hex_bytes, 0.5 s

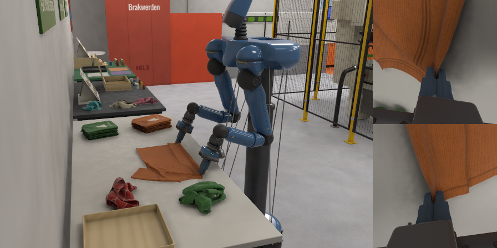R -51 775 2021, -40 91 -12, -87 -42 -26, 5. L 76 775 1599, -40 91 -12, 87 42 27, 4. Base. Camera 800, 0 31 95, 100 0 0

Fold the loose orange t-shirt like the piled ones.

800800800800800800C137FF807803800800800BE9800800800
